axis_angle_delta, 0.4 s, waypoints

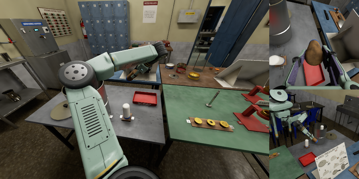R 823 -12 310, 50 47 -73, 85 -41 32, 48. Base. Camera 243 -1 608, 79 -1 -61, -2 -100 0

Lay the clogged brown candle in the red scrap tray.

position: 4.8 -8.4 -13.7; rotation: 0.83 0.33 -0.46 22.5; gripper: 3.9
base: 0.0 0.0 0.0
